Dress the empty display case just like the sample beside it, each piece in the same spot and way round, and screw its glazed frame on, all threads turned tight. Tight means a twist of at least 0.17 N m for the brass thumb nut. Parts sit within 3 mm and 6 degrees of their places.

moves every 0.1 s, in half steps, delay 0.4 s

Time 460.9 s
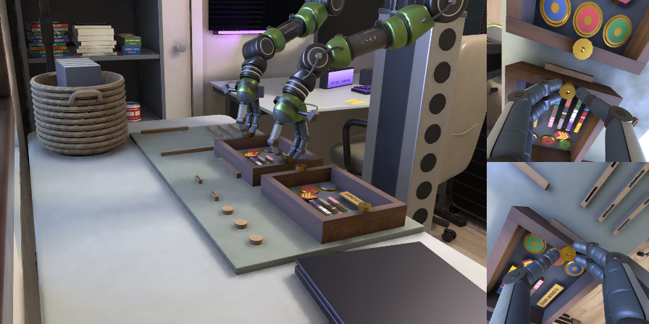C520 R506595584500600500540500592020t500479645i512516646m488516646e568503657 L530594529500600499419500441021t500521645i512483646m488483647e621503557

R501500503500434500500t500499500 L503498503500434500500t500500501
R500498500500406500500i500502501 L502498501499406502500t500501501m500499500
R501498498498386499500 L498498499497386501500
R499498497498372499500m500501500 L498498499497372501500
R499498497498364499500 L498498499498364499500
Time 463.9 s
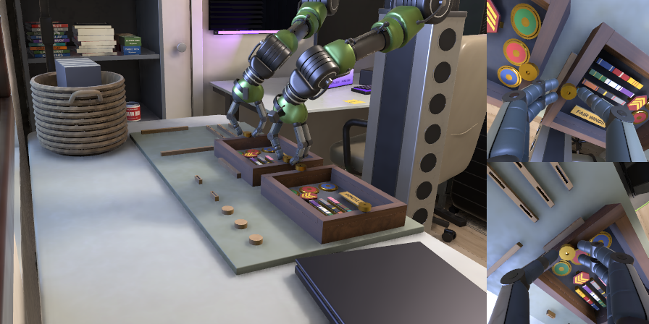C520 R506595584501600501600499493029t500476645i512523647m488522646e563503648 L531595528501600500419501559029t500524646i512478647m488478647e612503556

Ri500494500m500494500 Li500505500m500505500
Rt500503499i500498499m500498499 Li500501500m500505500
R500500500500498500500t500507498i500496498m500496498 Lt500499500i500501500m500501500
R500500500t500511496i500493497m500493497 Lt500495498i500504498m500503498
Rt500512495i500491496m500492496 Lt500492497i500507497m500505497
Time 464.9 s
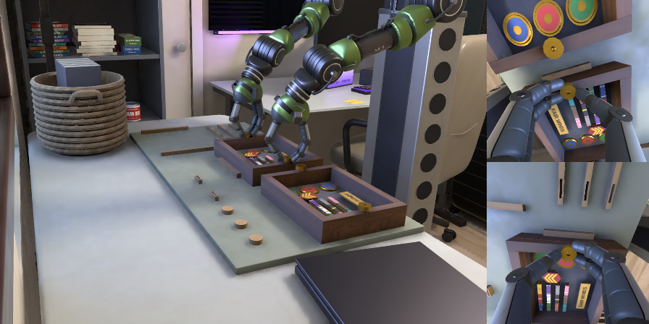C520 R506595584500600500583500556015t500483645i512514647m488515646e568503657 L530595529500600500400500496016t500520644i512486646m488486646e621503559

R502498501499600502500 L500498500502602501500t500484494m500512495
R502498501499620502500m500484493 L500498500502620501500t500482493i500513495m500513495
R503496499501634503500 L500498500502634501500t500480492i500515494m500515494
R501496498502642501500 L502498501502642501500t500479491i500516493m500516493
R501496498502644501500 L502498501502644501500
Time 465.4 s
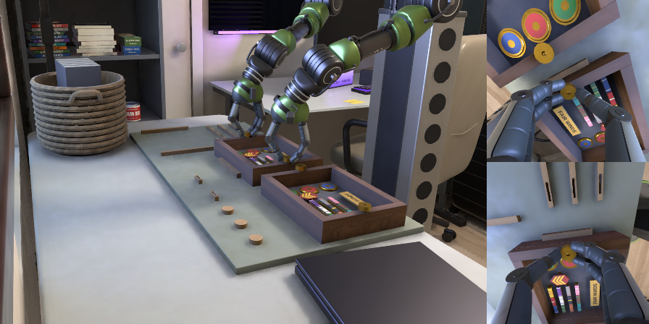C520 R506595584501600500597499523013t500483645i512513646m488513646e566503654 L531595529501600499405501532014t500519644i512488646m488488646e617503558

R501496498502646501500 L502496501503644499500
R501496498502646501500 L502496501503644499500
R501496498502644501500 L502496501503644499500
R501496498501644498500 L502496501501644498500
R501496498501644498500 L502496501501644498500
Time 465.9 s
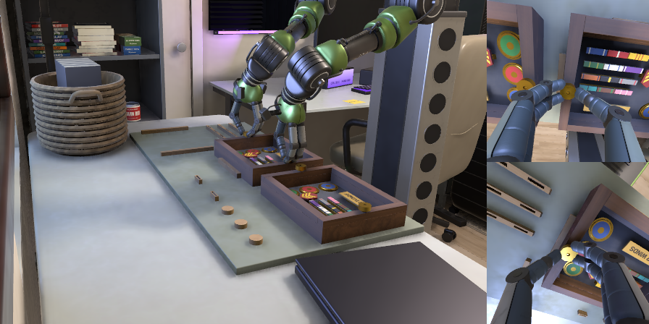C520 R506595584500600499572499430013t500483645i512513646m488513646e558501640 L530595529499600498476501597013t500518644i512488646m488488646e604503551

R501496498501632498500 L502496501500632496500
R501496498501612498500 L502496501500612496500
R501496498501594498500 L502496501499594497500t500483493i500514494m500513494
R501496498499584497500 L502496501501584498500t500487495i500511496m500511496
R501496498498582499500 L502496501501580498500
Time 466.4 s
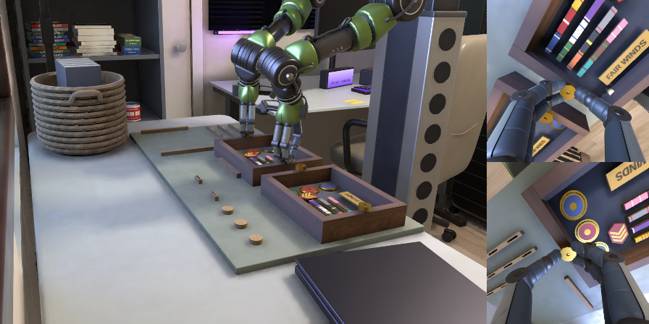C520 R506595584499600499486499401013t500483645i512513646m488513646e549498629 L530595529498600500564501577013t500518644i512488646m488488646e593502547

R500496500498580499500 L502496501498580499500t500485494i500512495m500511495
R500496500498580499500 L502498501498580499500t500483493i500515493m500513494
R500496500498580499500 L502498501498580499500t500481491i500517492m500514493
R500496500498582499500 L502498501500578500500t500487495i500512495m500510496
R500496500498582499500 L502496501500578500500
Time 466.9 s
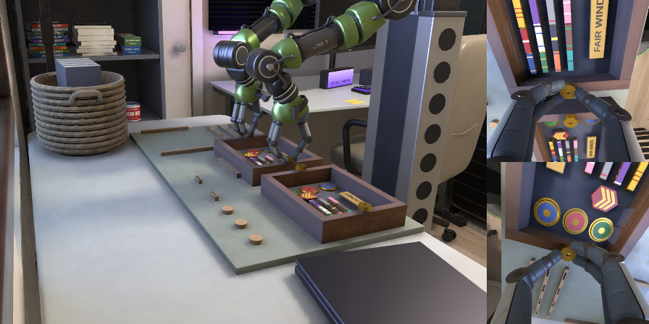C520 R506595584500600500428500431013t500483645i512512646m488513646e543496628 L530595529500600500598500519014t500518644i512487647m488488646e588501547

R500496500498582499500 L502496501500578500500
R500496500498580499500 L502496501498580499500
R500496500500580500500 L502498501498580499500t500485494i500514494m500512495
R500496500500580500500 L502498501498580499500t500483493i500516493m500514494
R500496500497582501500 L502496501500578500500t500480492i500518492m500515493
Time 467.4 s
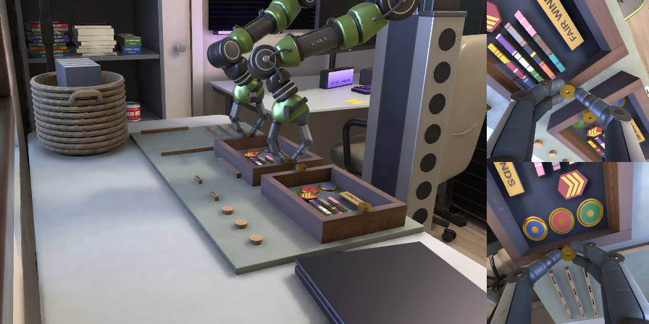C520 R506595584500600500402500482013t500483645i512512646m488513646e543497633 L530595529500600500593500463013t500518644i512487646m488488646e590501550

R500496500497582501500 L502496501500578500500
R500496500497570501500 L504496502500568500500
R500496500498554499500 L504498502499552502500
R500496500497540501500 L504498502499538502500
R502498501500498500500 L502498501500498500500
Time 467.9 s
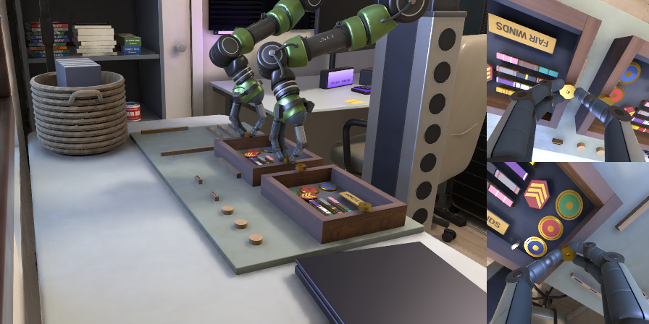C520 R506595584500600501408500539013t500483645i512512646m488513646e548500640 L530595529500600500557500418013t500517644i512487646m488489646e597503553

hold
hold
hold
hold
R501498503500518500500 L502498501500518500500
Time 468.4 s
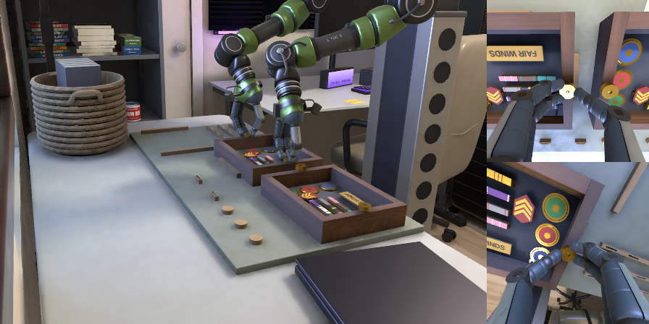C520 R506595584500600501421500561013t500483645i512511646m488514646e552501644 L530595529500600500534500406013t500517644i512487646m488489646e603503554

R501498503500536500500 L502498501500536500500
R501498503499534502500 L502498501500534500500
hold
hold
R502498501500504500500
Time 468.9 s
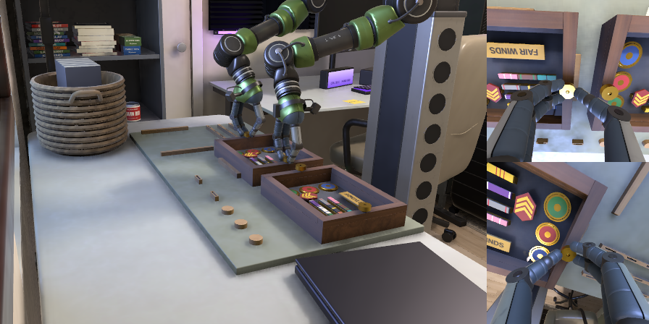C520 R506595584500600501423500564012t500483645i512511646m488514646e552501644 L530595529500600501530500405013t500517644i512486646m488489646e603503554

hold
Lt500482492i500519491
Rt500511496i500492497m500491497 Lt500490496i500510496m500508497
Rt500499500i500499500m500499500 Lt500499500i500501500m500500501
Rt500498500i500501500m500501500 Lt500501500i500499500m500498500
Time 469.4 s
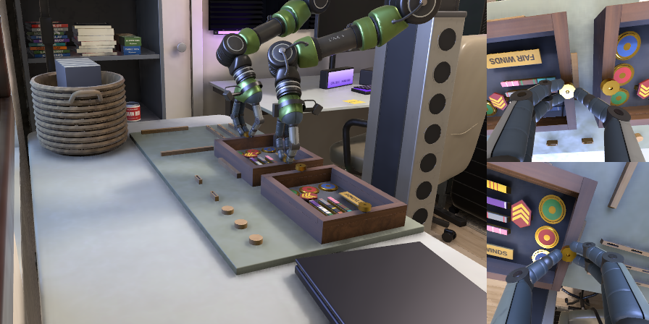C520 R506595584500600501429499570013t500483645i512511646m488514646e554502645 L530595529500600501522501403013t500517644i512486646m488489646e605503554

Rt500497500i500503500m500502500 Lt500503500i500498500m500497500
R503498503t500497500i500504500m500503500 Lt500503499i500497499m500496499
Rt500495500i500509500m500506500 Lt500505500i500493500m500491500
Ri500510500m500506500 Lt500505501m500490500
Rt500499500m500504500 Lt500502501i500496500
Ri500503500 Lt500500501m500497500
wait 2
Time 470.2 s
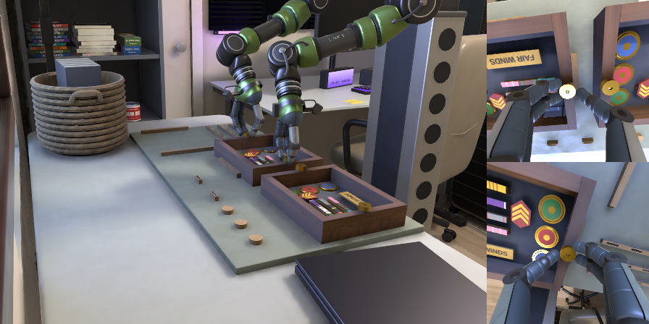C520 R506595584500600501430499571022t500478645i512516646m488518647e554502645 L530595529500600501522500402022t500522644i512482646m488484646e605503554

Rt500499501
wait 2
R502484501 L502484501
R502468501t500496500i500504500m500504500 L502468501t500505500i500495500m500496500
R502452501t500488500i500512501m500513500 L501452503t500513500i500487500m500488500
R503442503t500486500i500515501m500515500 L506440502t500515500i500485500m500486500
R510428517i500511500 L518426499
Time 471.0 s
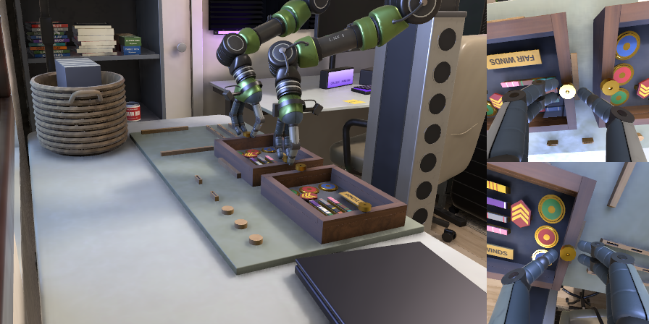C520 R506595584500600501430499571030t500476646i512523646m488522647e554502645 L530595529500600500522500402029t500523645i512478647m488477646e605503554

R518418534 L536416491
R530422558 L563422485
R538434574i500501500 L582434480
R540452575 L582452480
R533466561 L568466483
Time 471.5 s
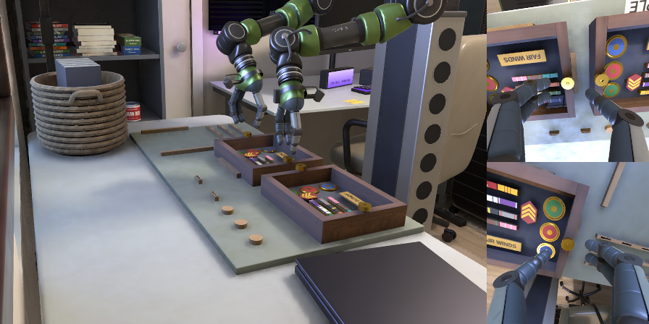C520 R506585584500600501430499571055t500463646i512536647m488535647e558503649 L531585529500600500522500402056t500537646i512464647m488465646e609503554

R521480537 L541480489
hold
hold
hold
hold
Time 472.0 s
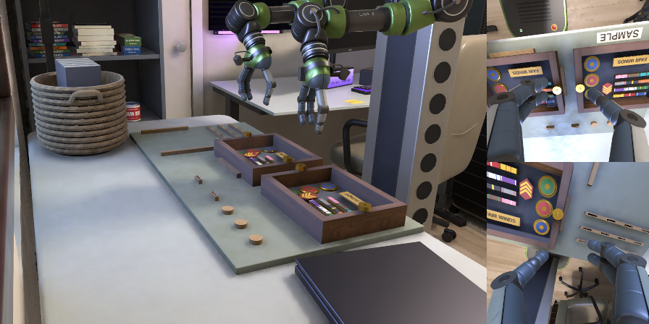C520 R513572598500600500430500571059t500462646i512538647m488538647e571503659 L545572525500600501522501402059t500539645i512462646m488463646e625502557

hold
hold
hold
R502500501
R502500501
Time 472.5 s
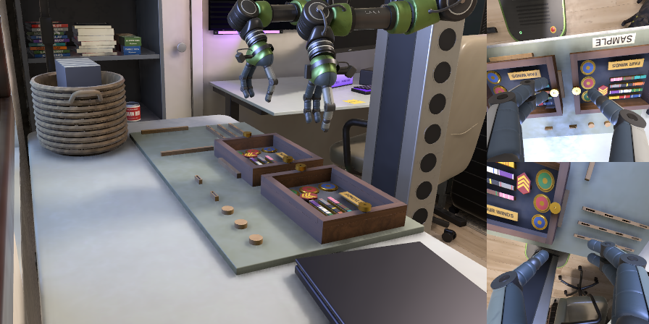C520 R514571600500600501430499571059t500462646i512538647m488538647e572503660 L547571524500600501522500402059t500539645i512462646m488463646e627502558

hold
hold
hold
hold
hold
hold
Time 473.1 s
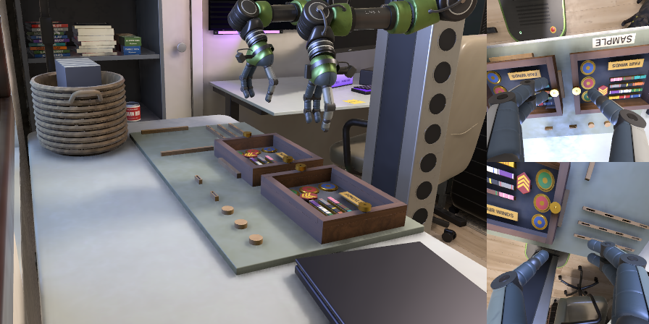C520 R514571600500600501430499571059t500462646i512538647m488538647e572503660 L547571524500600500522500402059t500539645i512462646m488463646e627502558

hold
hold
hold
hold
hold
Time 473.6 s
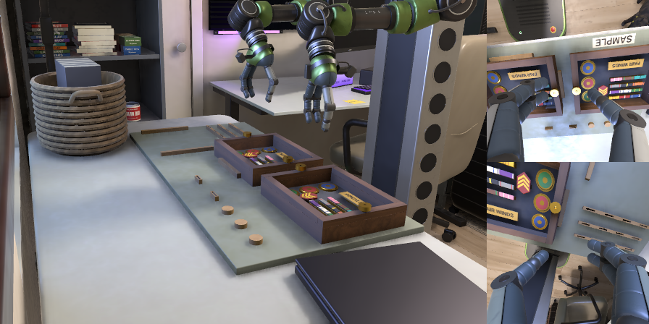C520 R514571600500600501430499571059t500462646i512538647m488538647e572503660 L547571524500600500522500402059t500539645i512462646m488463646e627502558

hold
hold
hold
hold
hold
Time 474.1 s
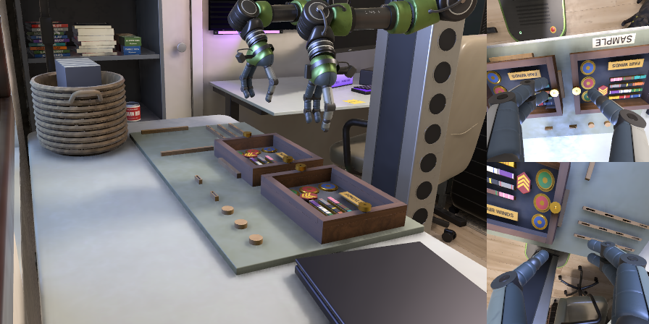C520 R514571600500600501430499571059t500462646i512538647m488538647e572503660 L547571524500600500522500402059t500539645i512462646m488463646e627502558

done
